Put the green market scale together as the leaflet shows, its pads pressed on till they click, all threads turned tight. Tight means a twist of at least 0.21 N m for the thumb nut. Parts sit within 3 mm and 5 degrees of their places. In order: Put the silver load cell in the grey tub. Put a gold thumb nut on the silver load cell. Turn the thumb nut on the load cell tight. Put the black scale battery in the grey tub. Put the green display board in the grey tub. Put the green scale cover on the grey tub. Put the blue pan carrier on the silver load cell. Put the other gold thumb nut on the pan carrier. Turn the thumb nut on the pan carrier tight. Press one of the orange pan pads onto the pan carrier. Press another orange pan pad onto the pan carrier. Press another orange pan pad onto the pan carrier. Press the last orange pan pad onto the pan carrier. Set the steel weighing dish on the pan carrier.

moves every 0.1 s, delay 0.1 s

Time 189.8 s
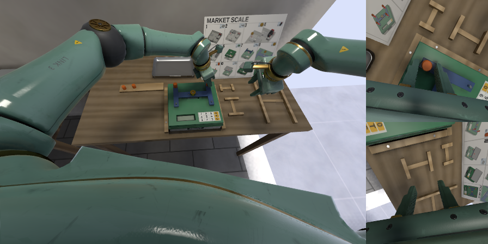C563 R567595336502594534491467594044e617525269 L529616361536592512533500405032e450542319

L479477497500497501500
L465478498500494500500
L453482499499492500506
L446488500499491500500
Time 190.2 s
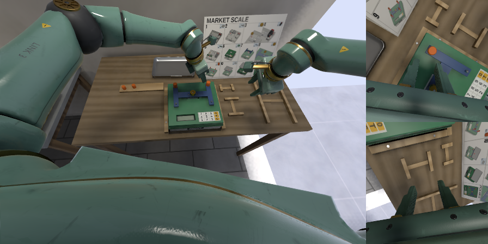C563 R567596336502594534491467594044e617525269 L518606360535593515538501408032e439534321

L443494500499490500500
L442498501499490500500
L442500501499490500500
L442500502500490500500
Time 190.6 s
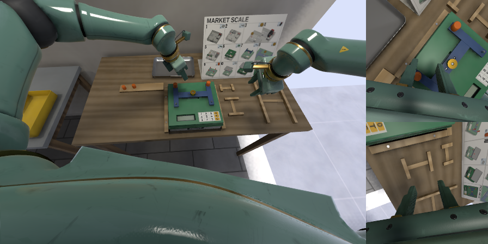C563 R567595336502594534491467594044e617525269 L494603360532593519551500414038e418529318

L442501502500490500500
L442501501499490501500
L442501501499490501500
L443501502500491500500e463497476
